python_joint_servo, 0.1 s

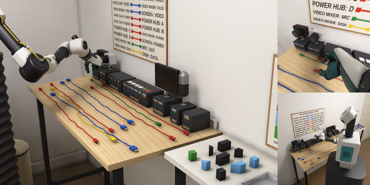R joints -3 42 107 31 -54 60, 485 -396 111, 29 41 -87, 82 -58 0, 12, tips 15 28 124, 15 65 125, 6 43 74, -10 40 66, -22 39 60. Torso joints 415. Base. Camera -1143 -1429 600, 86 40 -31, 41 -91 -3
arm.servo_j([-0.059, 0.726, 1.862, 0.534, -0.940, 1.039])
arm.gripper.move(0.012)
arm.move_thumb(0.015, 0.028, 0.124)
arm.move_index(0.015, 0.065, 0.125)
arm.move_middle(0.006, 0.043, 0.074)
arm.move_ring(-0.010, 0.040, 0.066)
arm.move_little(-0.022, 0.039, 0.060)
torso.move(0.415)
base.move(0.000, 0.000, 0.000)

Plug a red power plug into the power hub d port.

arm.servo_j([-0.032, 0.635, 1.740, 0.512, -0.872, 0.938])
arm.move_thumb(0.015, 0.027, 0.125)
arm.move_index(0.015, 0.066, 0.125)
arm.move_little(-0.021, 0.039, 0.059)
